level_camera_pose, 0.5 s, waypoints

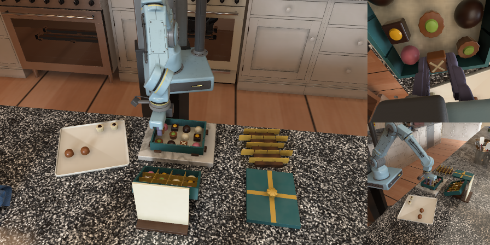R -76 702 800, 0 100 0, -13 0 -99, 23. Base. Camera 761, 0 65 76, 100 0 0
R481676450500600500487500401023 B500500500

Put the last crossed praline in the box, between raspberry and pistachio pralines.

R481680450500600500487500401017
